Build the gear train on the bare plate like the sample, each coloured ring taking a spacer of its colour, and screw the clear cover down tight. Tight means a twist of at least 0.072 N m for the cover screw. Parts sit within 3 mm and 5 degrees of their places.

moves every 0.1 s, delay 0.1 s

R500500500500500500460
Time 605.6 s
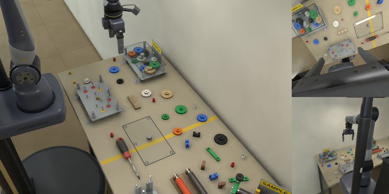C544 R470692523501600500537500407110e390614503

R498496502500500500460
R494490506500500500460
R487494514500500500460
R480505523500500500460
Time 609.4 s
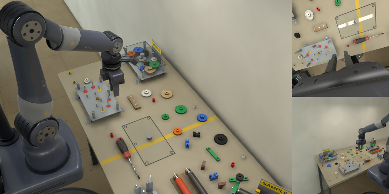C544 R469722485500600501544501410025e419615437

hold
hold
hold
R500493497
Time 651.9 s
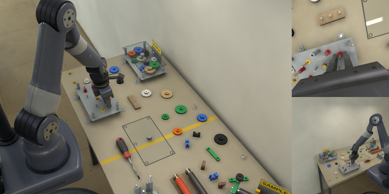C544 R457761507511599505545500410022e432627470

R499479501
R492472508500500501500
R483471517499500501504
R473477527499500502500
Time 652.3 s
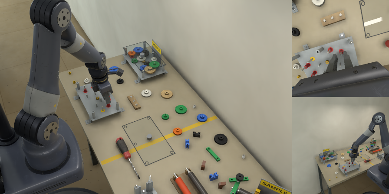C544 R456754508510599505545500410022e429624465

R467486534
R464493538499500502500
R463497538499500502500
R462501538499500503500
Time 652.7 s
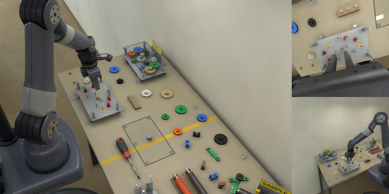C544 R442746523508600504544500410026e421624468

R463504537
R464508538500500502500
R465511537500500503500
R466517535499500503500
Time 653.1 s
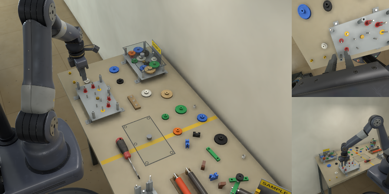C544 R426748540505600502544499410026e415630480

R468522532499500502500
R476526524500500502500
R485526514500500503500
R493521506
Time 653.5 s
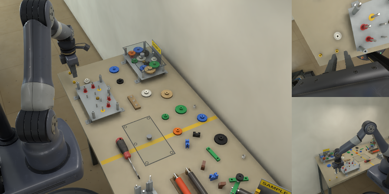C544 R412758554502600500544499410026e410640493

R498514502
R500506499
hold
R501499499
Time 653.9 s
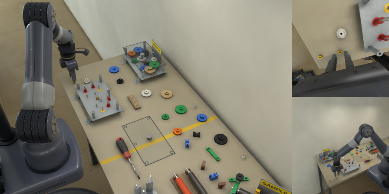C544 R410765556500600500544500410026e409645497

hold
R500500499
R500506500
R500512501
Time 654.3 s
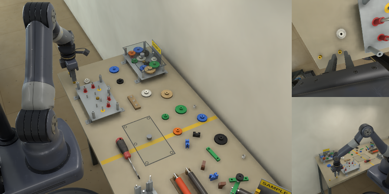C544 R410765556500600500544500410026e409645497

R500513500
R500511499
R500507499
R500504500
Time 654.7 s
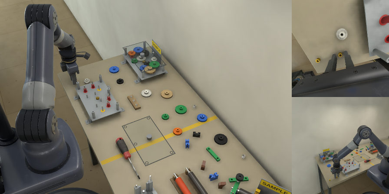C544 R410771556500600500544500410026e409648500

hold
hold
R500499499500500500474
hold
hold
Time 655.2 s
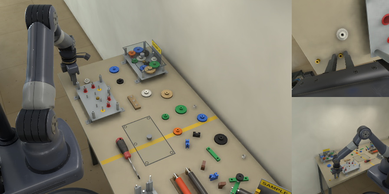C544 R410772556500600500544500410024e409649500

hold
hold
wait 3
R501490499
R501480498
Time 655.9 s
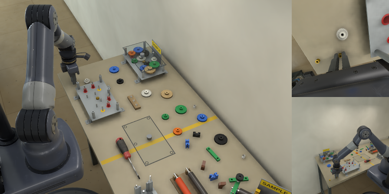C544 R410772556500600500544500410012e409649500

R505470493
R510464486
R516465477
R521469470
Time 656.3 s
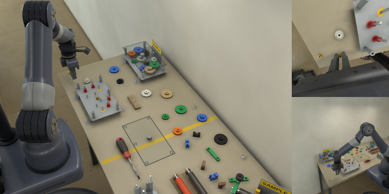C544 R412760554500600500544500410012e411641493

R525475466
R527480464
R528485462
R528488461
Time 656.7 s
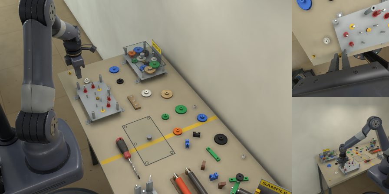C544 R423748539500600500544500410012e415630479

R529491459
R530494459
R530498460
R529501460
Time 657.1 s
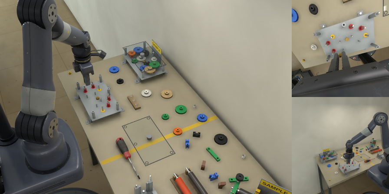C544 R436744522500600500544500410012e420623467

R529505460
R527509463500500500500
R521515470
R514519480
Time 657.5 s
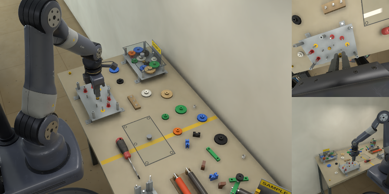C544 R448747505500600500544500410012e425621459

R507517490
R502512497
R500506499
hold
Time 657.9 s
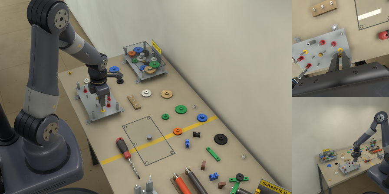C544 R452754500500600500544500410012e430623462

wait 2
R500500500
R500502500
R500504500
R500505499
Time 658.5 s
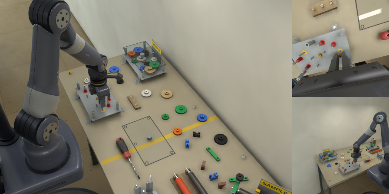C544 R452755500500600500544500410012e430623463

R500505499
R500505499
R500505499
R500505499
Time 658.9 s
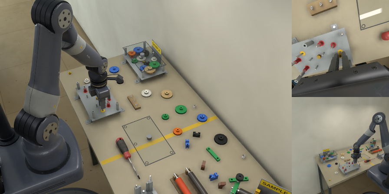C544 R452757500500600500544500410012e431624465

R500505499
R500505500
R500505500
R500504499
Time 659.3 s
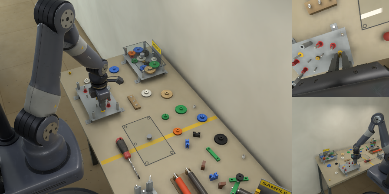C544 R452760500500600500544500410012e432626467

R500504499
R500505499
R500506499
R500505499
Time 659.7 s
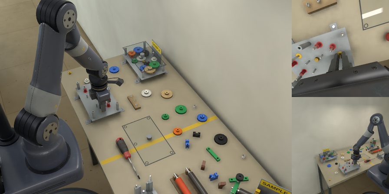C544 R452762500500600500544500410012e433627469

hold
hold
R500500499500500500510
R500499499500500500509
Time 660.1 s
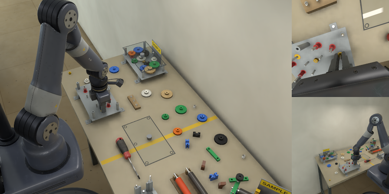C544 R452763500500600500544500410012e434627470

hold
hold
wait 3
R500490499
R499479501
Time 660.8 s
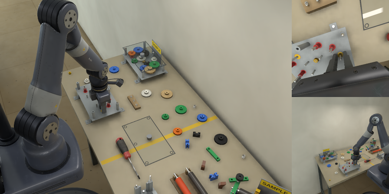C544 R452763500500600500544500410021e434627470

R495471507
R489468515500500500505
R482474527
R475482537
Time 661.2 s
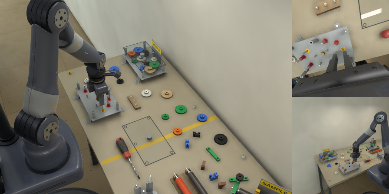C544 R450752504500600500544500410023e427622462

R471490542
R470494543
R470496543
R471498542
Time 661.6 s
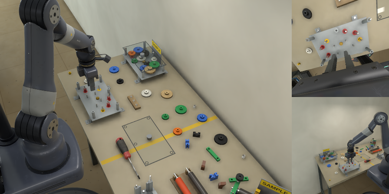C544 R438746522500600500544500410026e421624468

R470500543
R470502543
R471504543
R471506543
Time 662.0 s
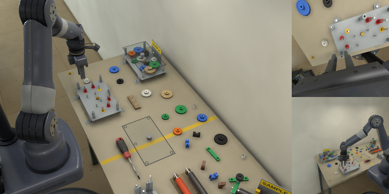C544 R424746541500600499544499410026e416630479

R471508541
R471511542
R472517541
R474522537
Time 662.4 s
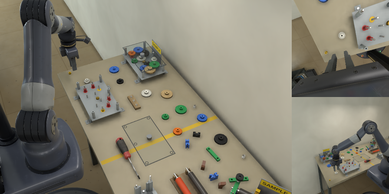C544 R411750560500600499544499410026e410640492

R481525527
R489526516
R495521507
R499513502
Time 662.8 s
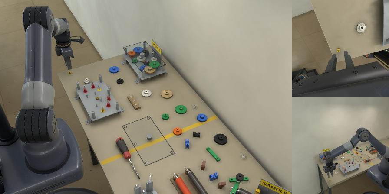C544 R402761573500600499544500410026e405653503

R500506500
hold
hold
hold
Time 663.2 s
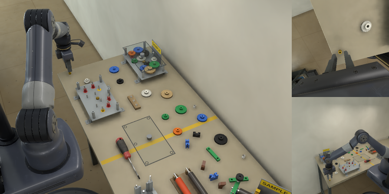C544 R402765573500600500544500410026e405656505

R501505499
R500511500
R500513500
R500511500
R500508499
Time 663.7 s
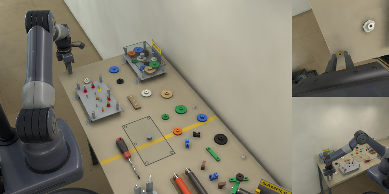C544 R402769574500600500544500410026e405658506

R500504499
hold
hold
R500499499500500500474
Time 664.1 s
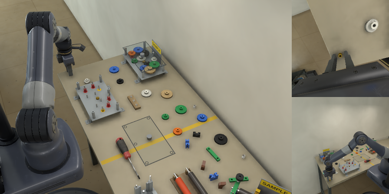C544 R402771574500600500544500410026e405660507

hold
hold
hold
hold
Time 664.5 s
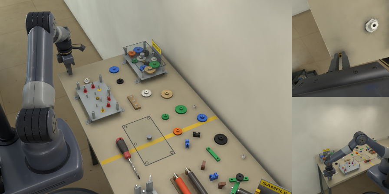C544 R402771574500600500544500410012e405660507

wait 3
R501490499
R502480498
R506471494
R511465489
